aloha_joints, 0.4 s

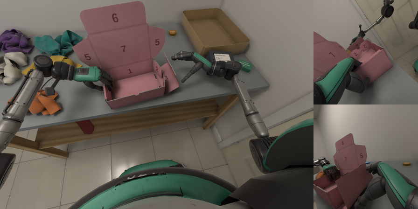R joints 15 27 4 81 107 -65 -33, 525 -211 869, 2 88 -47, 88 21 43, 96, tips 13 -12 123, 21 103 125, 4 103 125, -12 104 122, -28 102 104. L joints 39 30 -28 74 95 -81 -79, 511 126 815, -1 -35 -94, 0 94 -35, 4, tips 16 -41 121, 22 -60 125, 4 -59 124, -12 -58 121, -27 -60 108. Torso joints 250. Base. Camera 122 -15 1286, 49 -12 -86, -20 -98 2
[0.683, 0.525, -0.481, 1.289, 1.657, -1.406, -1.380, 0.04, 0.016, -0.041, 0.121, 0.022, -0.060, 0.125, 0.004, -0.059, 0.124, -0.012, -0.058, 0.121, -0.027, -0.060, 0.108, 0.267, 0.473, 0.068, 1.422, 1.873, -1.127, -0.571, 1.00, 0.013, -0.012, 0.123, 0.021, 0.103, 0.125, 0.004, 0.103, 0.125, -0.012, 0.104, 0.122, -0.028, 0.102, 0.104, 0.250, 0.000, 0.000, 0.000]

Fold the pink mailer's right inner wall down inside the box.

[0.682, 0.525, -0.478, 1.289, 1.661, -1.407, -1.382, 0.00, 0.018, -0.066, 0.108, 0.020, -0.040, 0.116, 0.004, -0.053, 0.121, -0.012, -0.054, 0.120, -0.028, -0.060, 0.109, 0.316, 0.431, 0.095, 1.354, 1.936, -1.334, -1.033, 1.00, 0.015, -0.009, 0.124, 0.021, 0.103, 0.125, 0.004, 0.103, 0.125, -0.012, 0.104, 0.122, -0.028, 0.101, 0.104, 0.250, 0.000, 0.000, 0.000]
